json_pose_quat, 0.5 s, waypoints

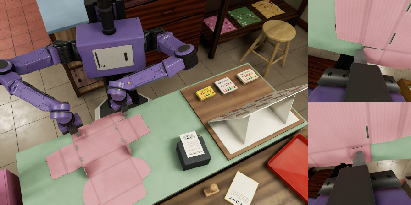R 450 -231 20, -2 8 -100, 29 -96 -8, 0. L 377 5 15, -2 5 -100, 29 -96 -5, 0. Base. Camera 1047 30 1031, -57 11 -82, 20 98 -1
{"right": {"position": [0.450, -0.231, 0.020], "rotation": [0.039, -0.989, -0.145, 0.004], "gripper": 0.000}, "left": {"position": [0.377, 0.005, 0.015], "rotation": [0.025, -0.989, -0.145, 0.004], "gripper": 0.000}, "base": [0.000, 0.000, 0.000]}

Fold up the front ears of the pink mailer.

{"right": {"position": [0.449, -0.230, 0.015], "rotation": [0.042, -0.989, -0.144, 0.007]}, "left": {"position": [0.387, -0.024, 0.054], "rotation": [0.003, -0.990, -0.144, 0.001]}}
